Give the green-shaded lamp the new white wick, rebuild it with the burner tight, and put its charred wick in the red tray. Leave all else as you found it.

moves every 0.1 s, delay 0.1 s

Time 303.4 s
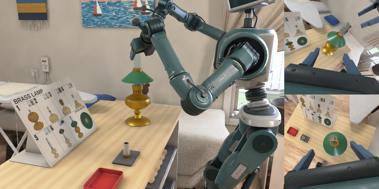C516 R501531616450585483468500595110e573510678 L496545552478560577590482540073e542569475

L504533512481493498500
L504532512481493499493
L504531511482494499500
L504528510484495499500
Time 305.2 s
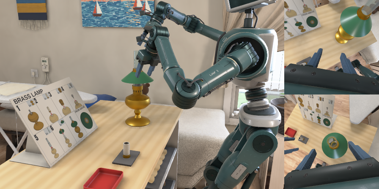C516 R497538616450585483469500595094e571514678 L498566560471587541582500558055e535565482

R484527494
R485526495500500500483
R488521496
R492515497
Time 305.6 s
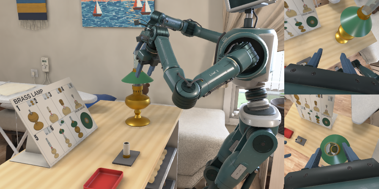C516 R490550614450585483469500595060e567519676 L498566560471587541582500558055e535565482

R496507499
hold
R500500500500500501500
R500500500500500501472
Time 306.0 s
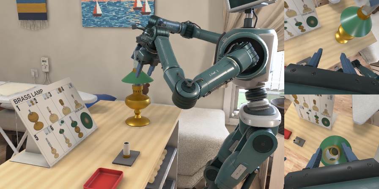C516 R488554613450585484469500595060e566521675 L498566560471587541582500558055e535565482

hold
hold
hold
hold
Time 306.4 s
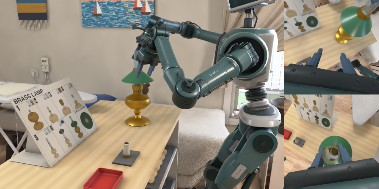C516 R488554613449584483469500595038e566521675 L498566560471587541582500558055e535565482

hold
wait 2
R500491500
R500482500
R500473499
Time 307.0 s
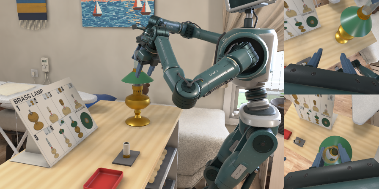C516 R488553613449585484469500595038e566521675 L498566560471587541582500558055e535565482

R500469500
R500468500500500500500
R499469504
R497477519500501500500
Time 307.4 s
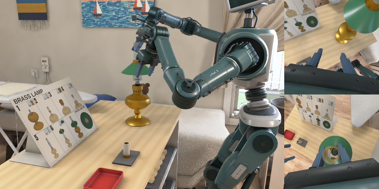C516 R488541613449585484469500595038e566516672 L498566560471587541582500558055e535565482

R494486537500502500500
R492498551500502500500
R490507555500502500500
R491519551500503500500
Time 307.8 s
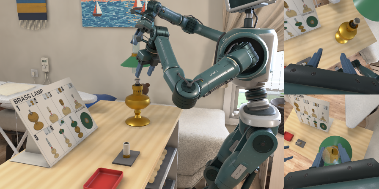C516 R485536629449585485471500596038e571516679 L498566560471587541582500558055e535565482

R492528547
R494538540500502500500
R495543535
R495547531500501500500
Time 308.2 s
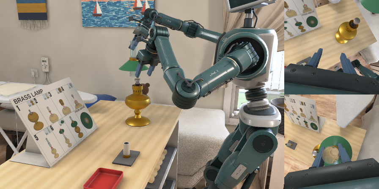C516 R482546646449585486474500597038e574522685 L498566560471587541582500558055e535565482

R495547529500501500500e509520512
R496549529500502500500
R496547528
R496546526
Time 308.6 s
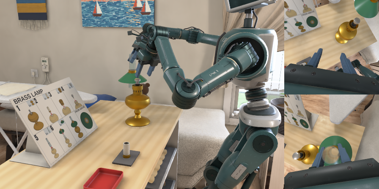C516 R480569660448585487476500597038e579534691 L498566560471587541582500558055e534565482

R497545523500501499500
R498541518
R499536511500501500500
R500531504
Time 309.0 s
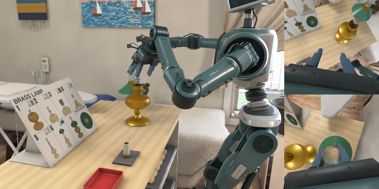C516 R478586668449585488477500597038e579541692 L498566560471587541582500558055e534565482

R501529501
R500524500
R500519500
R500511500
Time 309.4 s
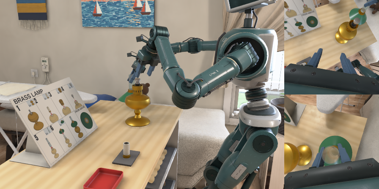C516 R478599670448585488477500597038e579547691 L498566560471587541582500558055e534565482

hold
hold
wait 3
R501500500
R501501500
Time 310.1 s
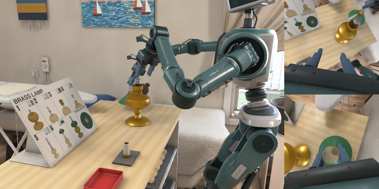C516 R478601670448585488477500597038e579548691 L498566560471587541582500558055e534565482

R500503500
R500504500
R500504499
R501504500
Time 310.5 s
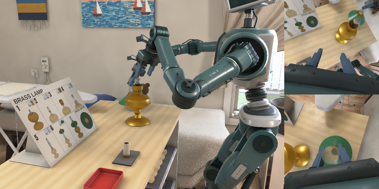C516 R478602670448585488477500597038e579548691 L498566560471587541582500558055e534565482

R501505500
R500499500
hold
hold
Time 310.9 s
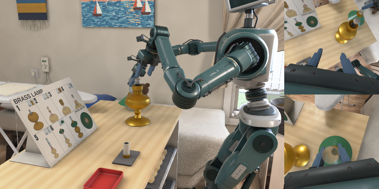C516 R478603670448585488477500597038e579549691 L498566560471587541582500558055e534565482

hold
hold
hold
R500500499500500500529
hold
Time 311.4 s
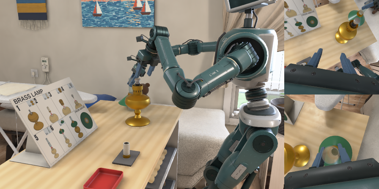C516 R478602670448585488477500597038e579549691 L498566560471587541582500558055e534565482

hold
hold
hold
hold
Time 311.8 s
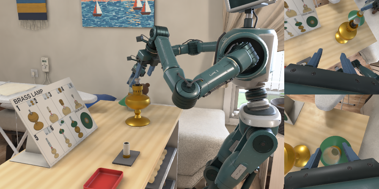C516 R478602669448585488477500597067e579549691 L498566560471587541582500558055e534565482

R501499501
R505493502
R510485503
R516474504
R522468503500499501500
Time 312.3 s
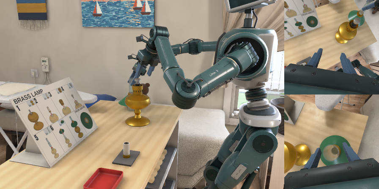C516 R481599670448585488477500597067e583546694 L498566560471587541582500558055e534565482

R531473495498496505500
R538487486496493509500
R541501479494491512500
R539510474493490514500 L500500501
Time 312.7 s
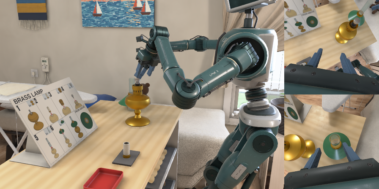C516 R492590668443581484473500596067e594544701 L498566560471587541582500558055e534565482

R535515471493489515500 L499500508
R531517471493489515500 L499501517
R524520471492489515500 L498502530500501500500
R518523469491489515500e514513501 L497502541e482492530
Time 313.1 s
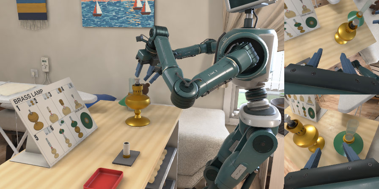C516 R508596655430563466457501590067e614551707 L498567564471587541582500558055e531565488

R509526468491489514500 L496502549500501500500e481491534
R502527468491489513500 L496502549
R497522476493492510500e488518493 L497502539500501500500
R494514484496496507500 L498501526
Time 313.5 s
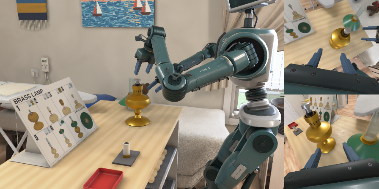C516 R511606643427544448443502582067e611557705 L497568584472587541583500556055e524562503

R496511487497497505500 L499501518
R495510488497496505500 L499500517
R496512490496496504500e507538485 L499501517
R495510489496496505500 L499501518
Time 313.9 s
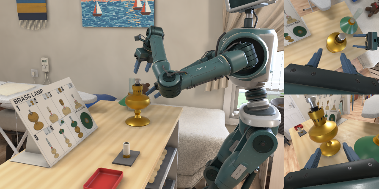C516 R509611638427537443439501579067e613569702 L496568591472587541583500556055e523562508

R491516482495495507500 L498502527501501500500
R488525475493493510500 L497502538
R489525477493493509500 L497502537500501500500
R492517484495495507500 L498501527
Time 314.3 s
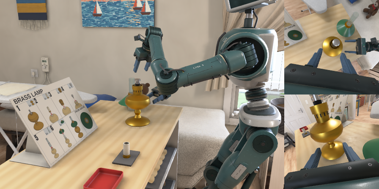C516 R506618631429526435433501574067e614588690 L495569602472587542583500555055e521561517

R495507491498498505500 L499500513
R498503496499499502500 L500500505
hold
hold
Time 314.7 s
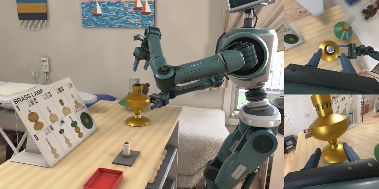C516 R504623626431517430429500570067e613597680 L495569609473587542584500555055e521560524

R495502495 L499505501
R489504490 L497512503500500500497
R483506483 L495520505
R478507479 L494525507500500500497
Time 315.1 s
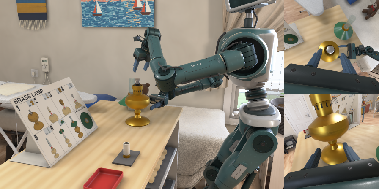C516 R501624625431517430429500571067e611598679 L494571610473587542583500555054e521561524

R476507476 L494527508
R476507476501500500500 L494527508
R481506481 L495521506
R486504486 L497516504
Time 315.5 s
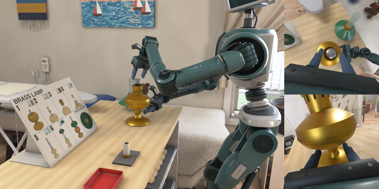C516 R492627616431517430429500570067e601600670 L492582613473587541584500555051e523565524

R493502493 L498508502
R498501498
L500500500
R500500501500500500460 L500500500500501501474
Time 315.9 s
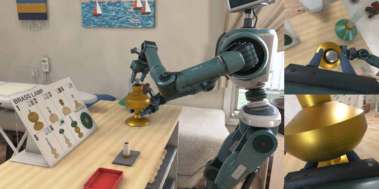C516 R488628612431518430429500571067e597600667 L491586614473587542584500555051e523567525

R500500500500500500460
R500500500500500500460 L500500500500500500500
R500500500500500500460
R500500500500500500460
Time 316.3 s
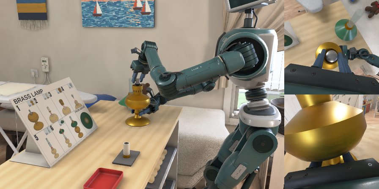C516 R488628612431518430429500571039e597600667 L491586614472587542584500555031e523567525

R500500500500500500490
R500500500500500500490
R500500500500500500490
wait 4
L500493500
L500484499
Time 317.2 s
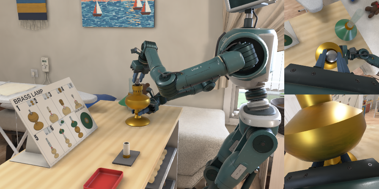C516 R488628612431518430429500571038e597600667 L491585614472587542584500555030e523566525

L501476497
L502475492
L505482477e499498483
L508494461e504509467
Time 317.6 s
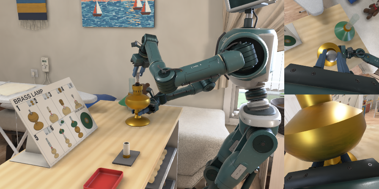C516 R488628612431518430429500571038e597600667 L492576610472586542584501555030e522563522

L511505452e508513456
L511511451
L510522455
L508532462500500499500
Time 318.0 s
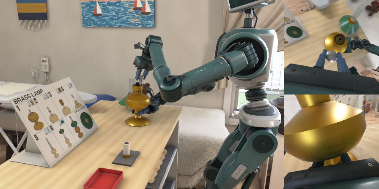C516 R488628612431518430429500571038e597600667 L496579593472586542584501555030e525567508

L506542470
L505546477
L504549481
L504550482
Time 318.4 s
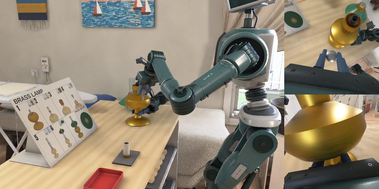C516 R488628612431518430429500571038e597600667 L498599580473587542584500555030e536576490

L504550482
L504549483
L503544486
L502540489
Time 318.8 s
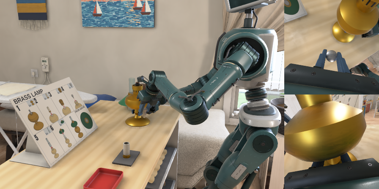C516 R488628612431518430429500571038e597600667 L500619573473587542584500554030e544580482

L501535493
L501530497
L500524499
L500519500
